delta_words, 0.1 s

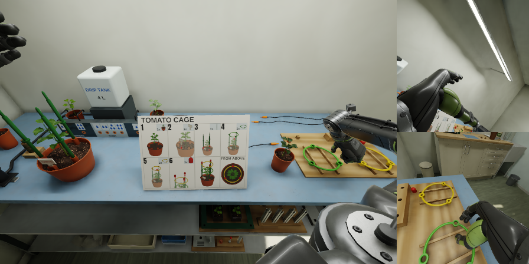R 604 510 464, 19 90 38, 76 11 -64, 36, tips 12 22 124, 21 72 126, 4 73 126, -10 40 67, -21 39 60. L -256 45 204, 98 -7 19, 20 34 -92, 96, tips 15 12 123, 21 -106 124, 4 -106 125, -13 -107 122, -28 -104 102. Base. Head -30 40. Camera 1425, 0 64 77, 100 0 0

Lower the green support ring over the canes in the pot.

R right 22 down 17 near 8 tipnear 1 cw 2 open 1t500500500i500500500m500501500r500500500l500500500 L right 0 tipaway 0 B500500500
